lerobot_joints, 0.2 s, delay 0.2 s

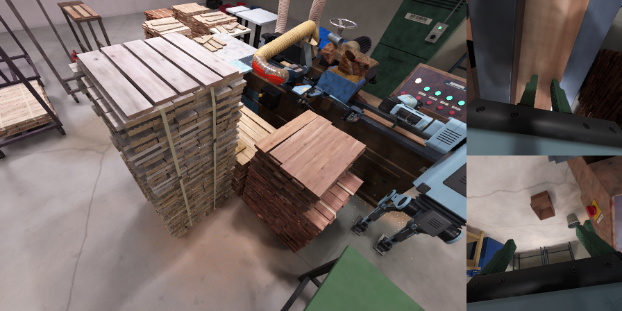R joints 155 50 -81 127 90 -96 76, 459 -200 347, 61 0 -79, 0 100 0, 110. L joints 100 87 -78 113 -95 81 -63, 408 474 20, -1 0 -100, -100 -2 1, 24. Torso joints 319. Base. Camera -1422 470 996, 45 45 -77, 76 -65 7
{"right_j1.pos": 155.4, "right_j2.pos": 50.1, "right_j3.pos": -80.7, "right_j4.pos": 126.9, "right_j5.pos": 90.5, "right_j6.pos": -96.4, "right_j7.pos": 76.2, "right_grip.pos": 100, "left_j1.pos": 100.1, "left_j2.pos": 86.8, "left_j3.pos": -77.9, "left_j4.pos": 112.6, "left_j5.pos": -94.8, "left_j6.pos": 80.9, "left_j7.pos": -63.1, "left_grip.pos": 22, "t1.pos": 319.2, "forward.pos": 0.0, "left.pos": 0.0, "turn_left.pos": 0.0}

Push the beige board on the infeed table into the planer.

{"right_j1.pos": 155.4, "right_j2.pos": 49.7, "right_j3.pos": -80.8, "right_j4.pos": 126.6, "right_j5.pos": 90.4, "right_j6.pos": -96.4, "right_j7.pos": 76.2, "right_grip.pos": 100, "left_j1.pos": 98.5, "left_j2.pos": 88.0, "left_j3.pos": -76.9, "left_j4.pos": 101.5, "left_j5.pos": -92.8, "left_j6.pos": 79.2, "left_j7.pos": -75.4, "left_grip.pos": 23, "t1.pos": 319.0, "forward.pos": 0.0, "left.pos": -0.1, "turn_left.pos": 0.0}
